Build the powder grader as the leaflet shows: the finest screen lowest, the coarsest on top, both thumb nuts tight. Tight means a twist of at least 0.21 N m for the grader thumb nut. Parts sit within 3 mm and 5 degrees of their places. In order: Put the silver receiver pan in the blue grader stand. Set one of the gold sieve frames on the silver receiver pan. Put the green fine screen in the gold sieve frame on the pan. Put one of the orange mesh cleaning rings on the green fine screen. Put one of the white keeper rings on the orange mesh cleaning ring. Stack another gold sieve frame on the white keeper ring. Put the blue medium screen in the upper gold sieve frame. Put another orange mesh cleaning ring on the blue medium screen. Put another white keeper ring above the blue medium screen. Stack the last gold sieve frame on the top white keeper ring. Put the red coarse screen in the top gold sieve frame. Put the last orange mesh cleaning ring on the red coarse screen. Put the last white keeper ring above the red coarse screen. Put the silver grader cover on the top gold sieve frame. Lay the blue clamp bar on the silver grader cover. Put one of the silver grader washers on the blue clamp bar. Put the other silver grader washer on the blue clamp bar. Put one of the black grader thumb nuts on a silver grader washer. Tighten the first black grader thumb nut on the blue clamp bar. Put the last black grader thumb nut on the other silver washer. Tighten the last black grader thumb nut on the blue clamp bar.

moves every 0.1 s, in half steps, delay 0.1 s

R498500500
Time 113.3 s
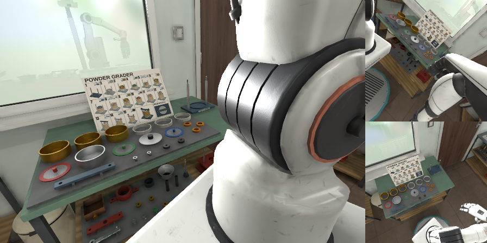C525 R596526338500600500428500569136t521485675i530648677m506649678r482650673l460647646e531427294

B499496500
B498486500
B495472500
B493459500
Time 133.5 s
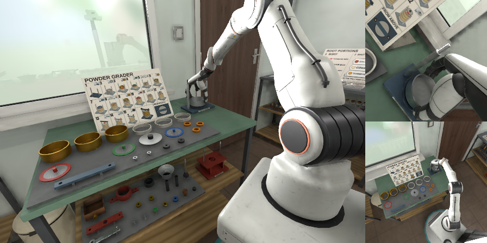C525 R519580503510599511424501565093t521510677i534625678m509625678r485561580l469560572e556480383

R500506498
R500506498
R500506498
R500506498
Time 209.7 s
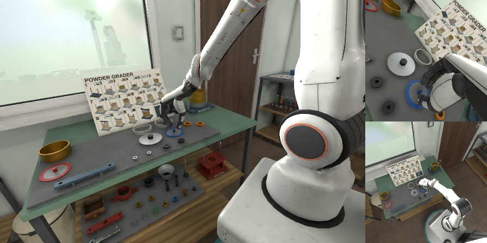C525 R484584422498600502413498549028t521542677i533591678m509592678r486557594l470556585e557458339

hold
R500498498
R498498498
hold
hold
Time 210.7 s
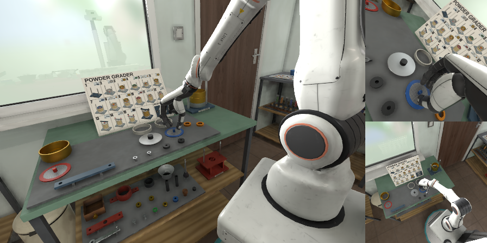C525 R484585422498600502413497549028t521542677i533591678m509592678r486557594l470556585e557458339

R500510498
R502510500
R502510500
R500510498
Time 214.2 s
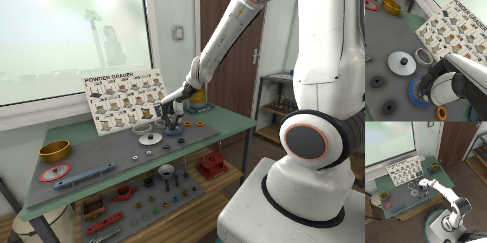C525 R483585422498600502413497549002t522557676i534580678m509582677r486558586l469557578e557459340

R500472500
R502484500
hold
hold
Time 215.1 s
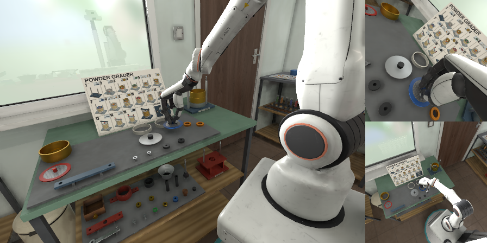C525 R484577423498600502413497549002t522557676i534580678m509582677r486558586l469557578e559458336

R536436555
R545444568
R552462577500498500500
R554476581
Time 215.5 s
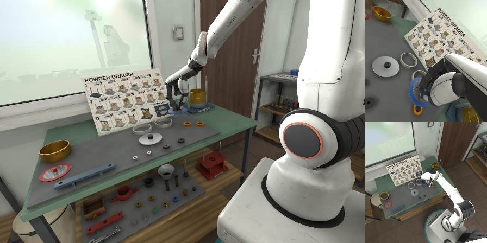C525 R491564434498600502413497549002t522557676i534580678m509582677r486558586l469557578e561458336

R555486585
R555490585
R555492583500500500500
R555490583500498500500
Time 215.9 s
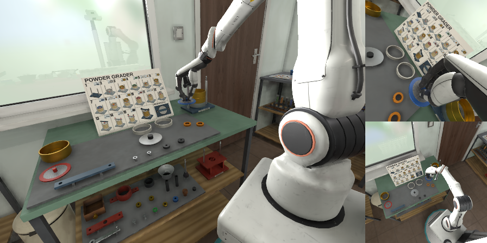C525 R503560452497600501412497548002t522557676i534580678m509582677r486558586l469557578e560460348

R555490583
R554490581
R553490583
R549492582502500500500
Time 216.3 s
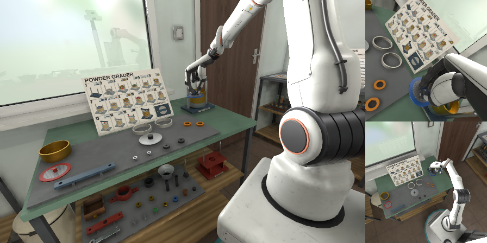C525 R515558470497600501412497547002t522557676i534580678m509582677r486558586l469557578e561466362

R539496585
R523500588
R501504582
R484508571
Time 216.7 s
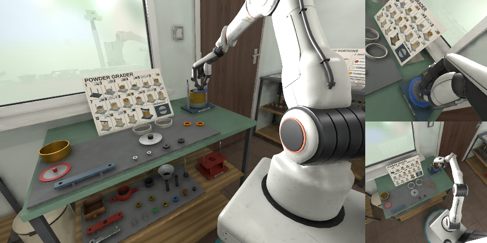C525 R524557490497600501411497546002t522557676i534580678m509582677r486558586l469557578e563476378

R478506550
R481504531
R489500513504500500500
hold
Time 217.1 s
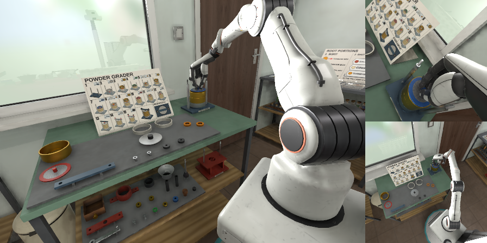C525 R521559502498600500411498546002t522557676i534580678m509582677r486558586l469557578e561486389

R498496498
hold
hold
R500502498
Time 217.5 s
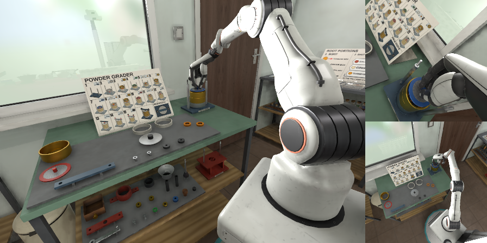C525 R520559503497600501411497546002t522557676i534580678m509582677r486558586l469557578e561486389

R500506498
R500508498
R500508496
R500508496m500498499
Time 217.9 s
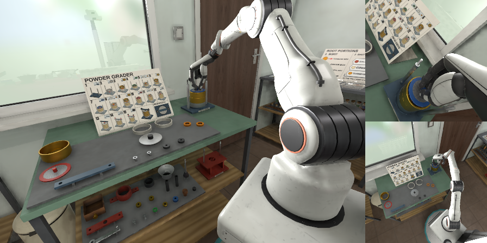C525 R520560503497600501411497546002t522557676i534580678m509582677r486558586l469557578e561487390

R500508498
R500508498
R500508498
R500508498
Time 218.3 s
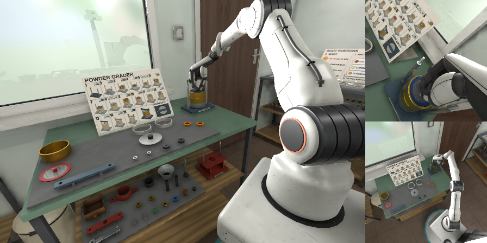C525 R520563503497600501411497546002t522557676i534579678m509582677r486558586l469557578e561487390

R500508498
R500508498
R500508498
R500508498
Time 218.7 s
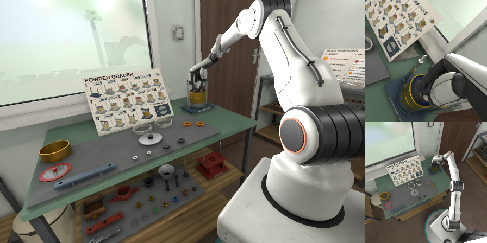C525 R520565503497600501411497546002t522557676i534579678m509581677r486558586l469557578e561487390

R500506498
R500502496
hold
R500496498
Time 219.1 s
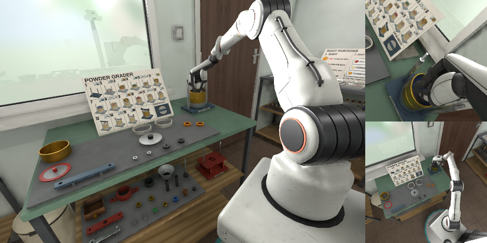C525 R520567503497600501411497546002t522557676i534579678m509582677r486558586l469557578e561487390

hold
Rt500502500
R500496498t500501500i500499500m500499500
R500494498t500499500i500501500m500501500
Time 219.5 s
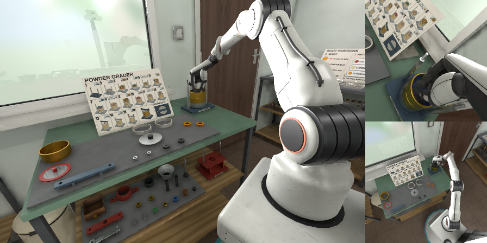C525 R520567503497600501411497546002t522557676i534579678m509582677r486558586l469557578e561487390

R500492496t500499500i500502500m500502500
R500490496t500498500i500503500m500502500
R500478498t500497500i500503500m500503500
R500466498t500495500m500502500r500500503l500499502
